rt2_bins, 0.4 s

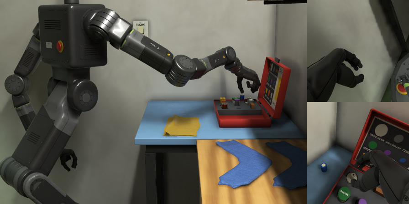R 664 -373 887, 27 22 -94, 80 -60 9, 32, tips 15 23 124, 24 70 126, 7 71 125, -10 41 65, -22 40 58. L 72 254 488, 28 5 -96, -95 -16 -28, 16, tips 15 -31 124, 23 -62 125, 7 -63 125, -10 -40 66, -21 -39 59. Base. Camera -880 -1613 1274, 61 76 -22, 78 -63 -2

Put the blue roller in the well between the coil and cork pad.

0 170 180 125 105 130 143 168 128 128 128 128 128 128 128 128 128 128 127 129 129 128 129 128 128 128 128 128 128 211 128 128 128 128 128 128 128 128 128 128 128 128 128 128 128 128 128 128
